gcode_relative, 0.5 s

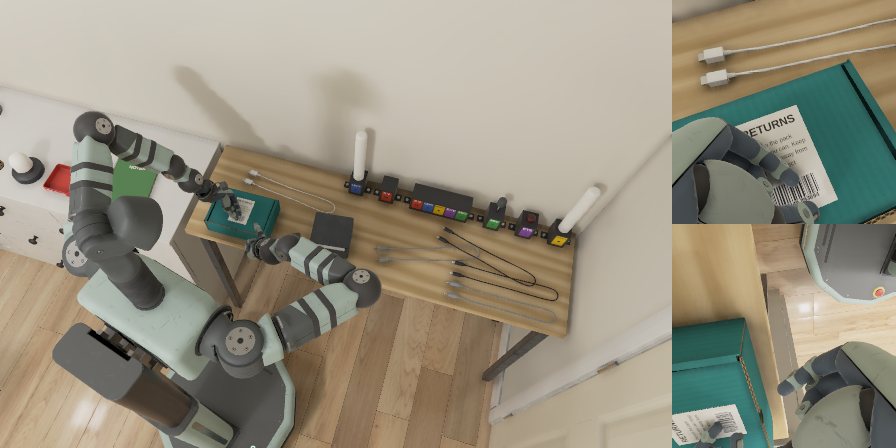R 403 37 121, 57 77 -28, -45 0 -89, 33, tips 12 8 105, 12 70 106, 5 37 62, -9 34 56. L 443 137 82, -24 -67 -70, -79 -28 54, 7, tips 13 -25 104, 13 -54 106, 5 -36 63, -8 -34 55. Base. Camera -71 -525 1495, 40 24 -88, 52 -86 0

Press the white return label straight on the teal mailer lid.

T1 G91 G1 X0.4 Y0.0 Z-0.2 A0.0 B0.0 C0.0 S33.1
T2 G91 G1 X-0.7 Y-0.4 Z-3.3 A0.0 B0.0 C0.0 S8.3
T2 M100 (index) -1.0 -1.8 -0.3
